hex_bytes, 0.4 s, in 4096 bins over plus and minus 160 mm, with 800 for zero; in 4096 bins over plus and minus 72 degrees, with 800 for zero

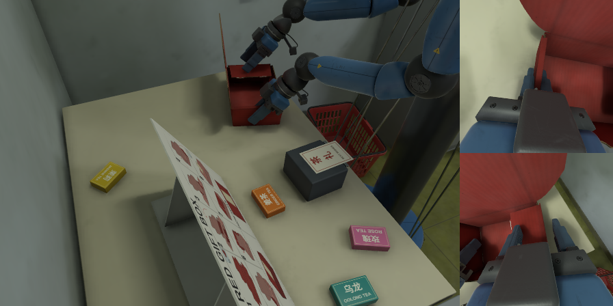R 56 650 1053, -64 77 -8, -5 7 100, 64. L 72 706 836, -64 77 -4, -7 0 100, 13. Base. Camera 1537, 0 72 70, 100 0 0

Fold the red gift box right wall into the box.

7847DB88F88D80586E7EF800800800800800800F56800800800
